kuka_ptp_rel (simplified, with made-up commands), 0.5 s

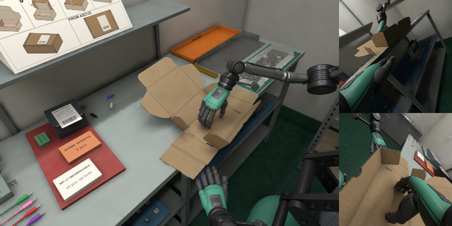R joints 33 22 -33 92 58 -76 -44, 481 -45 817, 1 1 -100, 24 97 1, 68, tips 15 5 124, 21 88 125, 4 88 125, -12 89 121, -28 90 109. L joints -20 36 -4 103 98 -40 -83, 359 199 709, 25 -33 -91, -55 72 -42, 30, tips 55 -104 74, 27 -144 97, 5 -154 102, -18 -145 97, -40 -123 85. Torso joints 270. Base. Camera 242 602 1470, 43 -61 -67, -83 -55 -3

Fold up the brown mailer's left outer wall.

R: PTP_REL {A1 0.05, A2 0.00, A3 0.01, A4 0.02, A5 0.01, A6 -0.05, A7 0.03}
R: GRIP(69.7)
R: SET_thumb({thumb_x 0.6, thumb_y 1.1, thumb_z 0.8})
L: PTP_REL {A1 4.14, A2 2.59, A3 -1.92, A4 1.05, A5 -2.13, A6 0.96, A7 6.84}
L: GRIP(29.6)
